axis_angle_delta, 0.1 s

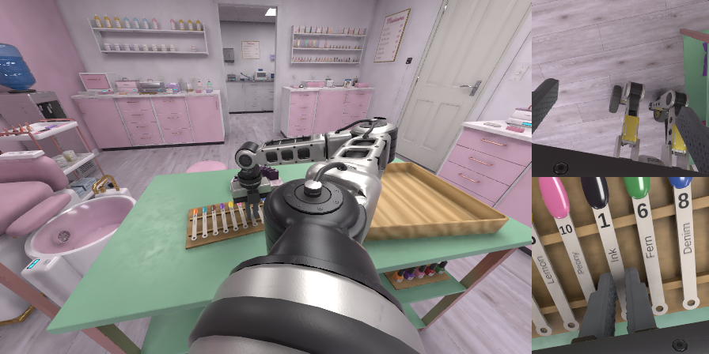R 214 -497 28, 0 0 -100, -85 -52 0, 11. L 439 260 354, 0 0 -100, 0 -100 0, 110. Base. Head -76 31. Camera 62 -87 431, 21 -83 -52, -97 -25 0

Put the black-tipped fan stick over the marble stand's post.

right position: 0.0 0.0 1.0; rotation: 0.02 0.02 1.00 0.2; gripper: 0.0
base: 0.0 0.0 0.0
head: 0.2 0.0
